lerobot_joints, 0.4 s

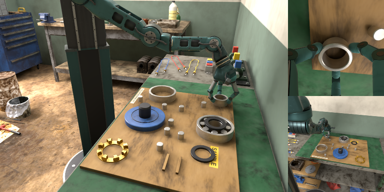R joints -61 53 37 -23 -57 -143, 407 527 42, 0 0 -100, -86 -52 0, 58, tips 0 -37 152, 31 18 152, -33 19 152. Torso joints 696. Base. Camera 1130 -70 502, -85 27 -46, 31 95 -1
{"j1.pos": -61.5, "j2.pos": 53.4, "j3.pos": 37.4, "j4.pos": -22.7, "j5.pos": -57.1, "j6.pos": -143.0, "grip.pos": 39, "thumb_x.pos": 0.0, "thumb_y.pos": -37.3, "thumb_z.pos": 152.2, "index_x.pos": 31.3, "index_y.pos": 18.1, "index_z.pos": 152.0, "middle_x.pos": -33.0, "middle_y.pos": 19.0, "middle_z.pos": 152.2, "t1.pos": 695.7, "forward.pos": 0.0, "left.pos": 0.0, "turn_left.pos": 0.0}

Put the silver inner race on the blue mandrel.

{"j1.pos": -61.5, "j2.pos": 53.4, "j3.pos": 37.8, "j4.pos": -22.7, "j5.pos": -57.4, "j6.pos": -143.2, "grip.pos": 29, "thumb_x.pos": 0.0, "thumb_y.pos": -11.5, "thumb_z.pos": 142.5, "index_x.pos": 1.5, "index_y.pos": 1.2, "index_z.pos": 138.0, "middle_x.pos": -1.9, "middle_y.pos": 1.0, "middle_z.pos": 138.1, "t1.pos": 742.0, "forward.pos": -0.3, "left.pos": 0.0, "turn_left.pos": 0.0}
